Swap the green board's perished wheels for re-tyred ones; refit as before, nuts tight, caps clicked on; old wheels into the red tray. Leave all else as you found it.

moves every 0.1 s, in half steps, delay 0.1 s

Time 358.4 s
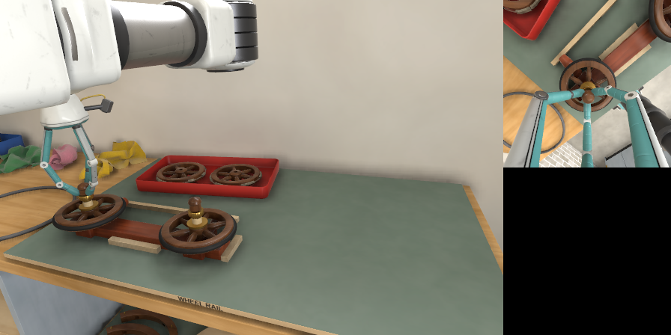C522 R407576413500600500495500400015t500488698i513508698m488507698e489502381

Rt501512496i480487491m519492493
hold
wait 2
R498502499500498500500t500509497i484490493m515494495
R498502499500496500500t500503499i495497498m505498498
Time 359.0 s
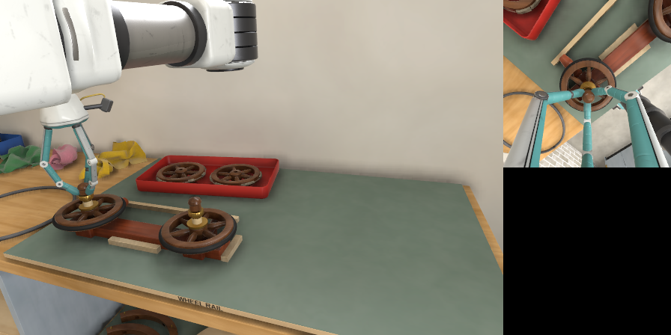C522 R406576413500600500495500400015t500488698i513508698m488507698e489502381

Rt500499500i501500500m499500500
Rt500499500i501500500m499501500
Rt500498500i501501500m499501500
Rt500498500i502501500m499501500
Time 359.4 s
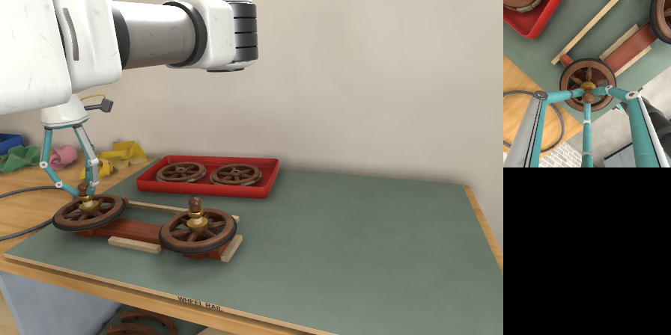C522 R407576413500600500497500400019t500486698i515509698m486508698e489502381

R497498498t500493500i505503500m495503500
R497494498t500487501i510505501m489506501
R497480498t500482501i514507501m485508501
R498462499t500481501i516509501m484509501
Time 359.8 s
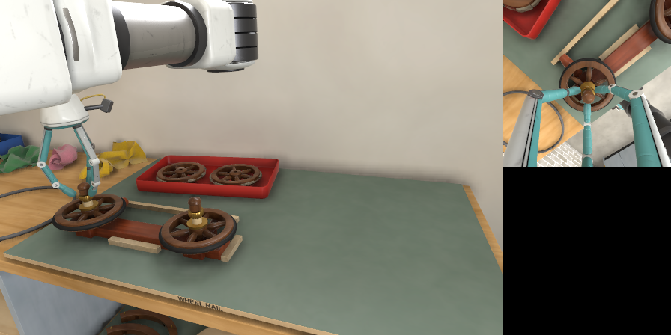C522 R407576413500600500497500400038t500475699i523513699m478513699e489502381

R498434499t500482500i516509500m484509500
R498412499t500488500i510506500
R496404499
R497414498
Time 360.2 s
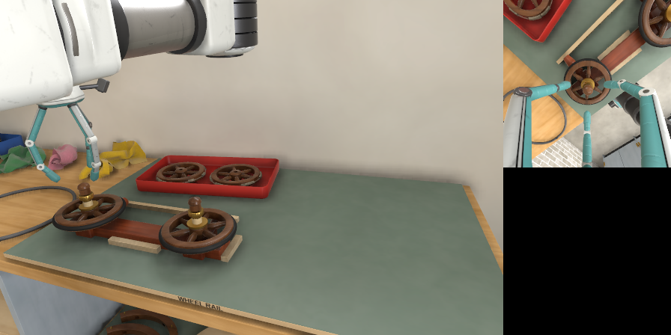C522 R407563413500600500497500400078t500454699i540523699m461523699e489496381

R497434498
R496456499
R497476498
hold
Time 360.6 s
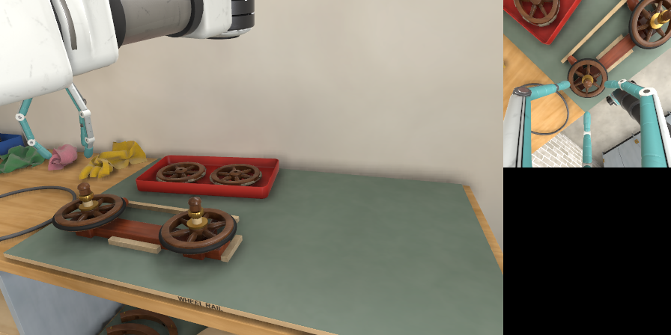C522 R407552412500600500497500400080t500454699i540523700m460523699e489490381

R498496499
hold
hold
hold
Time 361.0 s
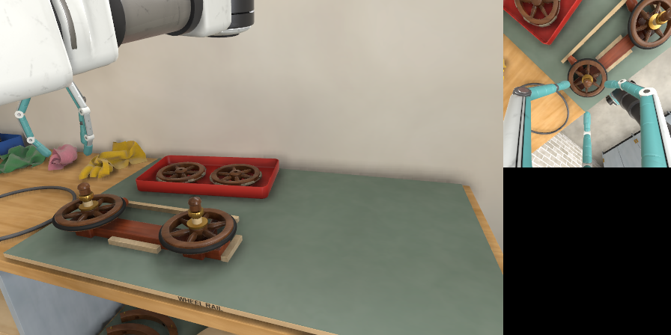C522 R407552412500600500497500400080t500454699i540523700m460523699e489489381

hold
hold
hold
hold
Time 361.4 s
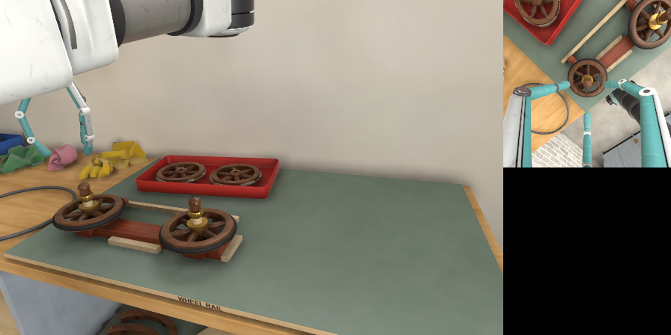C522 R407552412500600500497500400080t500454699i540523700m460523699e489489381

done
